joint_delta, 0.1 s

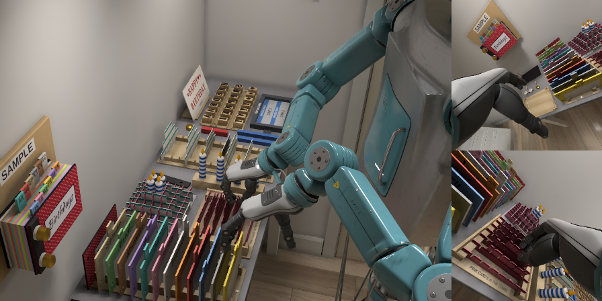R joints 38 23 -77 103 -3 -94 87, 417 -103 90, 6 -11 -99, 96 -27 9, 7, tips 14 36 125, 24 59 126, 6 58 125. L joints 40 59 -48 139 35 -88 64, 390 230 267, 0 0 -100, -100 0 0, 96, tips 15 12 123, 21 -106 124, 4 -106 125. Torso joints 436. Base. Camera 480 1007 1016, -2 -82 -57, -100 0 3

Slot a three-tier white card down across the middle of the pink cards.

R508505512530511474486499t500500500i500500500m500500500
